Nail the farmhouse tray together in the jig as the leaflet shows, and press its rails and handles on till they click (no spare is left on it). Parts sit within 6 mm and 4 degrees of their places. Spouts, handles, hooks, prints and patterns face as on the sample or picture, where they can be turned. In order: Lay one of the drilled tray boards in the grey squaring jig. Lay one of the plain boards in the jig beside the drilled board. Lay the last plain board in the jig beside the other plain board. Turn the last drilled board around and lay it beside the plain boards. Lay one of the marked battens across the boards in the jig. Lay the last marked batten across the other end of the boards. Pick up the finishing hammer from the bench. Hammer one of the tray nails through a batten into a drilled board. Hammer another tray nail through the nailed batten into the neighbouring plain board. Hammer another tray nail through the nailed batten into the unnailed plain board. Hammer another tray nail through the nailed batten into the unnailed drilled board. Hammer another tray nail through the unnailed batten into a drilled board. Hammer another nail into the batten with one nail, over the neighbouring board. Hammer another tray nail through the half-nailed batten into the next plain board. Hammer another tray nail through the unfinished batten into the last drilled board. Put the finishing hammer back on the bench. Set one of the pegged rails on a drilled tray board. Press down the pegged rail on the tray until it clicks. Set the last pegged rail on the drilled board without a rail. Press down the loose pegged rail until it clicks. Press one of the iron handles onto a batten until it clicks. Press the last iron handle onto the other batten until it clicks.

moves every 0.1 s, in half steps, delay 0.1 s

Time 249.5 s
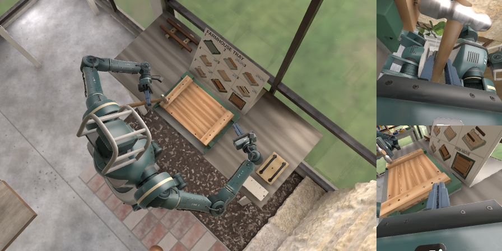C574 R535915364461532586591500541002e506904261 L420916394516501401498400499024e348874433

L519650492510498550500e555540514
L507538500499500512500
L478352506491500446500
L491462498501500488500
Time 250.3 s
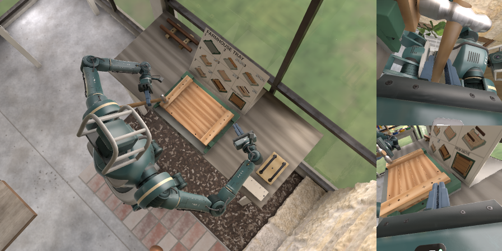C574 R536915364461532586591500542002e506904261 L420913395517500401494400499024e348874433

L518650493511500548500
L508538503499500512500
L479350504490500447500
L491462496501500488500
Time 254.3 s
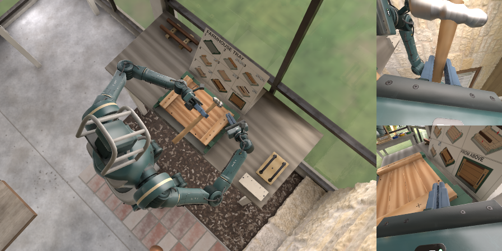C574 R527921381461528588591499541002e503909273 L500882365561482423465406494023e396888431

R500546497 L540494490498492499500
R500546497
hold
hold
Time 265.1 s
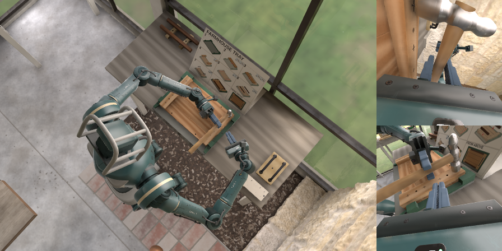C574 R526915353461532586591500541002e501905246 L514914363560505420502400495023e414888423

L497488500498500499500e500492503
L527678501494498561500e549514465
L517598500497498533500
L483390502503500462500
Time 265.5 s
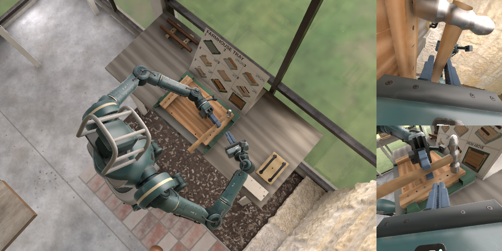C574 R525915353461532586591500541002e501905246 L515919362560508420508400496026e414887423

L465302503502502434500
L477358500502500454500
L491452498
L500494500
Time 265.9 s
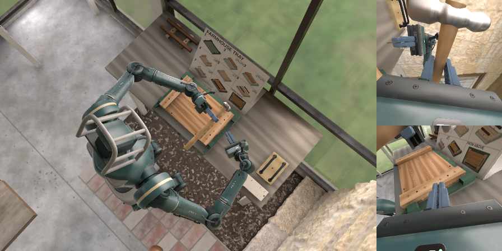C574 R525915353461532586591500541002e501905246 L510891363560491420476403493023e407885428

R500500500
hold
hold
L498500499502500497500
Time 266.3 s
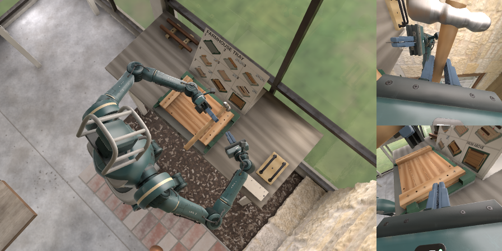C574 R525915353461532586591500541002e501905246 L510890363560490420476403494022e407885428

L501520498500500503500
L517614500498500536500
L533716503496498572500e553518463
L520640503498498546500
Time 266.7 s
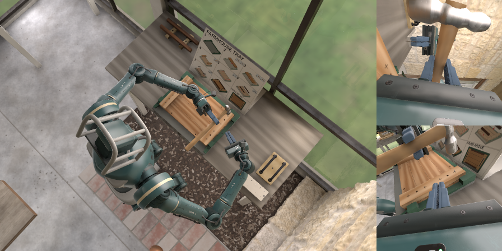C574 R525915353461533586591500541002e501904246 L513908363560501420495400495022e409886426

L490426500505500474500
L469326504504500445500
L492452501500500487500
L523656500495498554500
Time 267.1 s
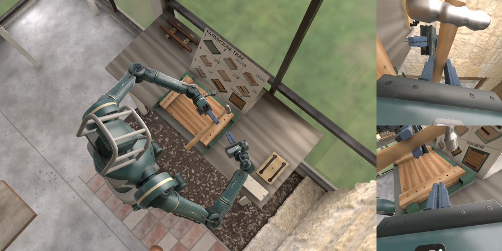C574 R525915353461532586591500541002e501905246 L511898363560495420483402493023e409886426

L522638501496498545500e538514473
L490426500502500474500
L469328504504500445500
L492452501498500489500
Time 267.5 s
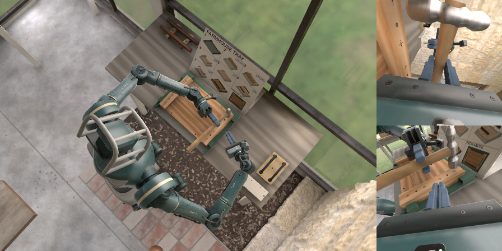C574 R525915353461532586591500541002e501905246 L512905363561499421490401494023e411888424

L524656501496500555500
L523638500496500545500
L490426500501500476500e482486517
L466308502503500440500e453474539
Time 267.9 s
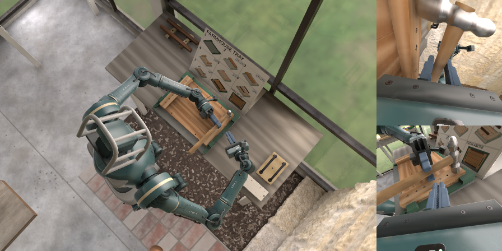C574 R526915353461532586591500541002e501905246 L514917363560506420503400494023e414889422

L474336501503502447500e470476527
L488440499e488492509
Le497500500
hold
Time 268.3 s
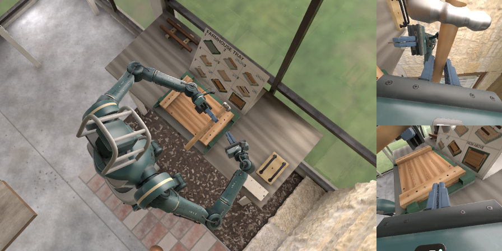C574 R525915353461532586591500541002e501905246 L510892363559491420475403492023e407885428

hold
hold
R489504524 L486486489502504497500
R476508552 L470472480504510495500
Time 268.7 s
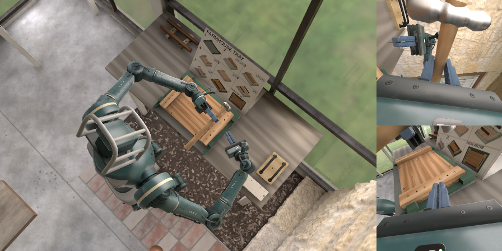C574 R525915354461533586591500541002e501904246 L510891363559491420475403493023e407885428

R468508569502500501500 L456462475505516494500
R468510569 L453460472506520492500
R477516550 L459466474505516494500
R487522528 L469474481504512495500
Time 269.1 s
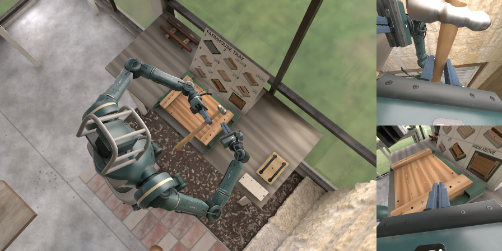C574 R519918368461532586591500541002e502908255 L501883357548491413470405493023e405880430

R494526511 L484486491
R499528502
R500524497
R500526497
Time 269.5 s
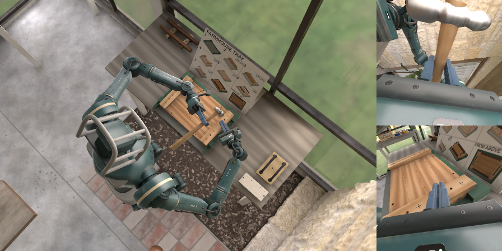C574 R518921370461530587591499541002e501910258 L498881355545492411469405493023e405878431

R500528497 L502500501
R500530497
R500532497
R500532497
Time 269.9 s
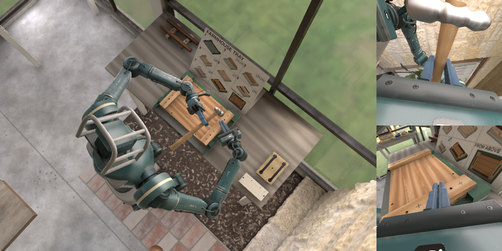C574 R518921370461529588591499541002e500911258 L497881355545492411469405493023e404878431

R500534497
R500536497
R500540497
R500542497
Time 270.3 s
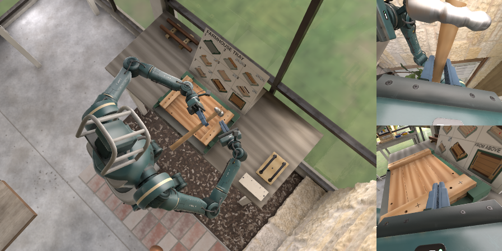C574 R518922370461528588591499541002e500911259 L497881355545492411469405493023e404878431

R500542497
R500542497
R500542497
hold
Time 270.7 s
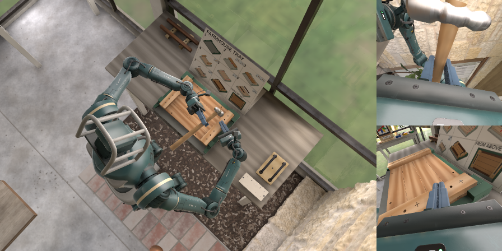C574 R518923370461527588591499541001e499912259 L497881355545492411469405493023e404878431

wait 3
L505500504
L506502505
hold
L506500502
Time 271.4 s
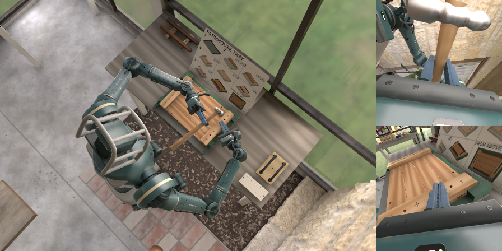C574 R518923370461527588591499541001e499912259 L498881355545492411469405493023e405878431

hold
hold
R501522498496500499500
R501506498498500499512
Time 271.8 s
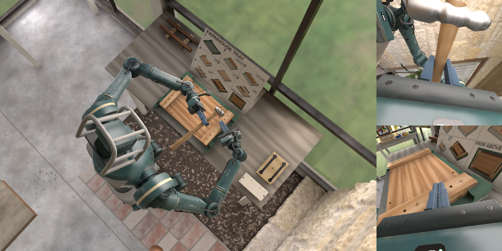C574 R518923370461527588591499541001e499912259 L498881355545492411469405493023e405878431

R502504501497500500500
hold
hold
R500500497
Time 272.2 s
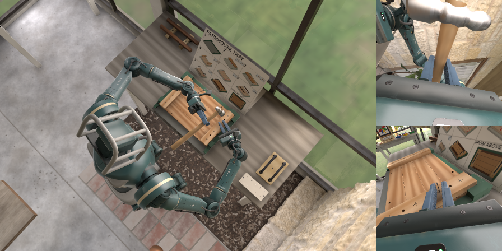C574 R518923371460527588591500541013e499912259 L499881356545492411469405493023e405878431

hold
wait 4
R498500499
hold
hold
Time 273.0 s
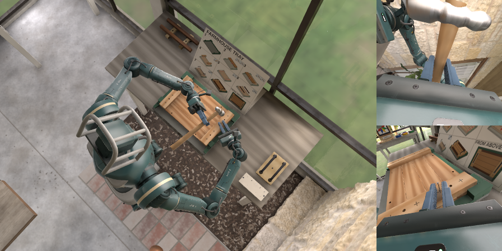C574 R518923370460528588591500541013e499912259 L498881356545492411469405493023e405878431

hold
R509480482 L498510499500500500500
R517462460500502500500 L501540498499500512500
R529466439500512500500 L521648498500498550500e526520482
R534480425500522500500 L534730498499496577500e552532464
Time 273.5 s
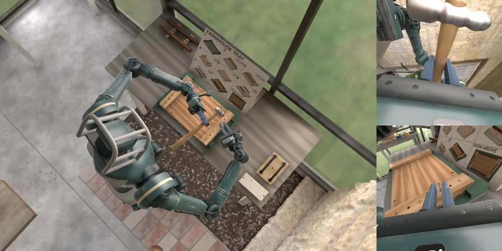C574 R519920368461528588591499541013e500910255 L498883356545492411471405494023e405879431

R539494419499526502500 L510574500500498523500
R541500416497530500500 L476354499503500447500
R538504416498532499500 L483422502501500476500
R537504418498530499500 L517640500499500547500
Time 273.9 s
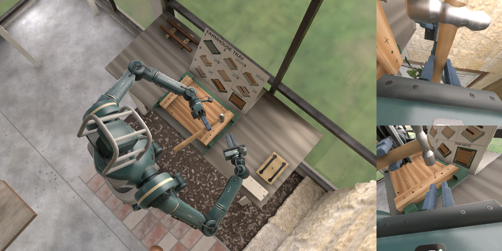C574 R528917349479529593597500522013e496905236 L500897355547499412486401494023e407881429

R542510421499530502500 L520624500497500540500
R540508420499532502500 L487400500501500463500e477484518
R534504418497530500500 L475364504502500454500e465468529
R536504419497530500500 L503542500502500514500e513500492
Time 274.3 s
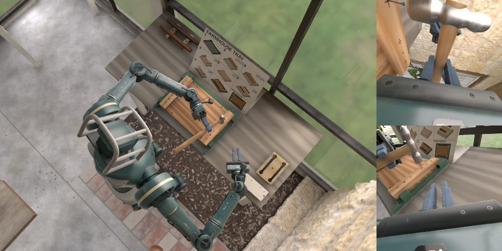C574 R537918331501530595600501498013e488897220 L501903356547501412492400495023e408883428

R540510420497530500500 L527672498497500558500e544532465
R542510419497530500500 L504518498498500503500e504508495
R536506417497530500500e451494468 L473340502503498442500
R534510418497528500500e451504475 L488436503501500478500
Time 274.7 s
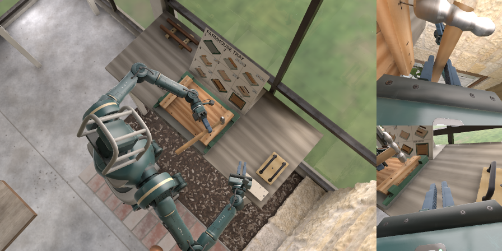C574 R545919313522532592597501476013e480890209 L502910355546504411499400495023e410884427

R536516419500526500500e455508483 L521650498500498553500
R536526432500520500500e466514492 L520622500499500542500
R527528451e478524503 L484392501501502463500
R515522466500504500500 L465306503501500436500
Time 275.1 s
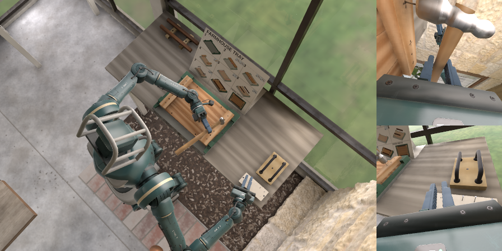C574 R552922298538533587591501460013e470892206 L502915355546507411504400494025e411884426

L477368500500500457500
L494468498
R502502501
hold
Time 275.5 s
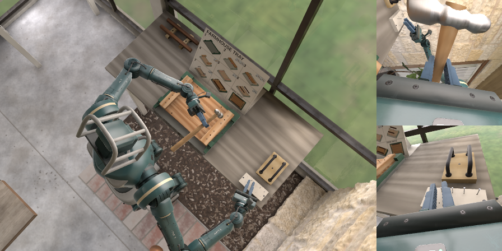C574 R554925292541532585590501457013e468895207 L498888355546493411473404493022e404880431

hold
L500498500
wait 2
R502498501 L498496499
L497496498
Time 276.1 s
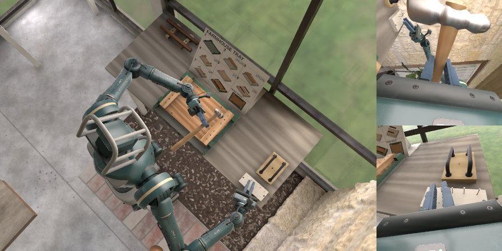C574 R555925292541533585590500457013e468895207 L498888355546493411473404494022e405880431

hold
hold
R502514507503500500500
R506526512505500496500
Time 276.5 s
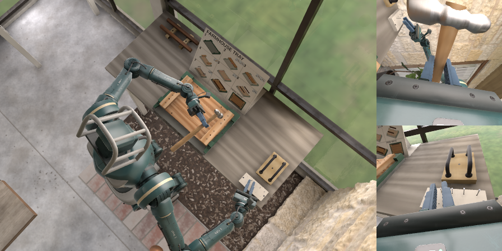C574 R555925292541533585590501457013e469895207 L498888355546493411473404494022e404880431

R506528512505500496500
R502524507
R500514503
hold
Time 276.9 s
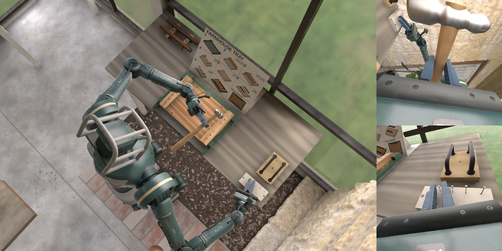C574 R556931294541529586590500457013e468901211 L498888355546493411473404494022e404880431

hold
R498500499500500500487
hold
hold
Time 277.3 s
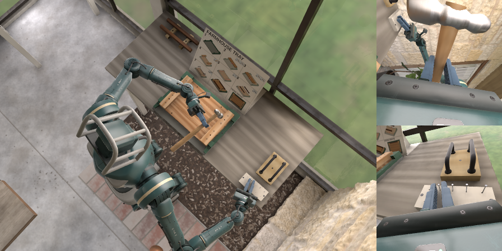C574 R556931294541529586590500457011e468901211 L498888355546493411473404494022e404880431

hold
hold
hold
R500486500 L502496501500502500500
R500468500 L506516502498502509500
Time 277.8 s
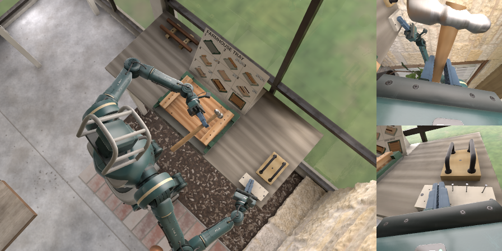C574 R556931294541529586590500457002e468902211 L498888355546493411473404494022e404880431

R500450500 L522620501497500543500
R499440502502498501500 L536724502499498577500
R486446519500490500500 L516610499501498536500e527516481
R469460541500480500500 L483382500503500457500e471472525
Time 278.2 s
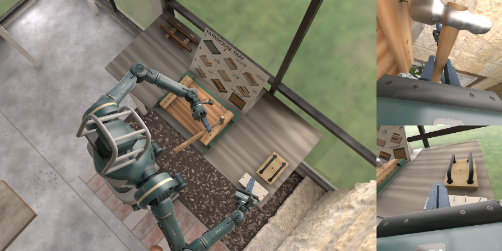C574 R556922294541529587590501457002e470895207 L502913356545506411505400496023e411884426

R456476555500474500500 L475362504501500456500e461470531
R451486558498470499500 L504544501501500516500e512506491
R453498559498468499500 L526672499497498558500e541532466
R454502561499470502500 L503520500498500506500e504510495
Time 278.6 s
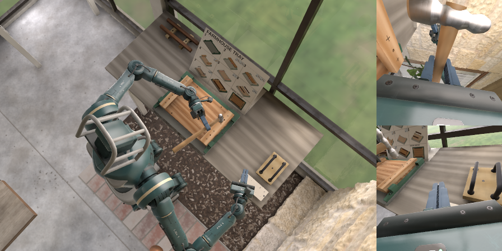C574 R547915305524530592597500475002e475892208 L501905356546503411495400494022e409882428

R451498558500470500500 L473338502504498445500e455472533
R450496560498470499500 L486414502500500473500e478480519
R452498557498470499500 L518628499499500544500
R456502555499470502500 L523654500499500552500
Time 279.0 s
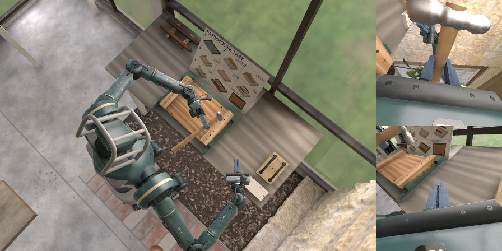C574 R535915320500531595600499500002e483892212 L500903355546501411492400495022e407881429

R455500556499470502500 L492444501500500480500
R449498557497470500500 L472340504503498447500
R449498557498470499500 L494470501500500493500e495488506
R453498552498470499500 L526670499500500560500e548522466
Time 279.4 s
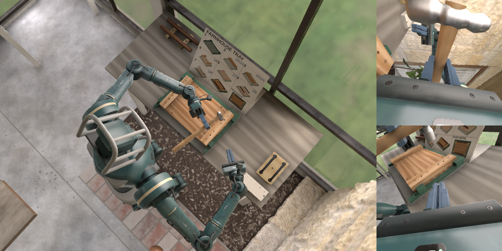C574 R526915331481532593598500520002e490896220 L500897356546497411485401495023e406882429

R462500547499474502500 L517602500499500534500e526520479
R468500539499480502500 L483378500501498456500e466480525
R474498528500486500500 L465304503500500437500
L477374500503502457500
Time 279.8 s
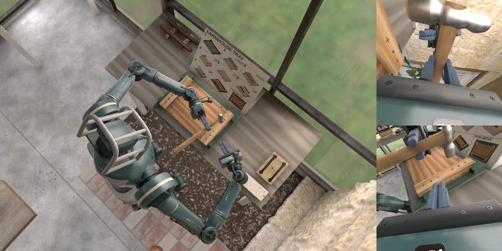C574 R516915342462533586592500540002e495901231 L500898355546497411485401495023e408883428

R500502500500498500500 L494470498
R503502500
hold
L499496502
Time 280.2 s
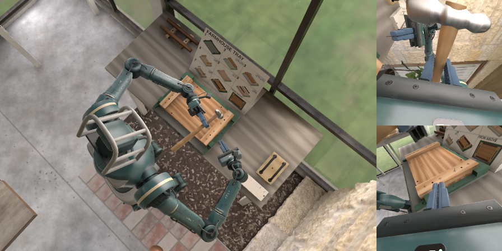C574 R516915343460533586591500542002e496902233 L498889355545493411475403495022e405880430

hold
L500498500
L500500497502504497500
L508550496502504514500
L524656498500502553500
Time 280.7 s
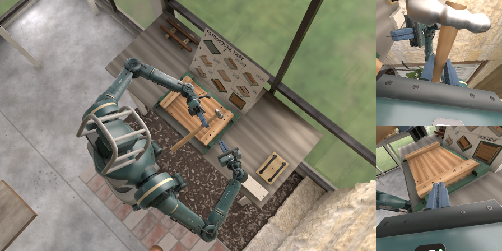C574 R516915343461533586591500542002e496902233 L498889355544494410475403494022e405880430

L533716500497498573500
L507558500500498517500e516510489
L478358503505498451500e463464535
L479368504e467468530
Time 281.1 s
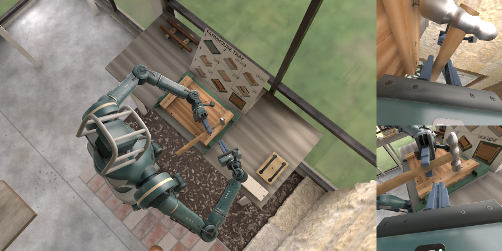C574 R516915342461533586591500542002e496902233 L502915355543505410502400495023e412885425

L508558499500500523500e517506488
L527684498497498563500e549536459
L506538499499500512500
L476346505504498448500
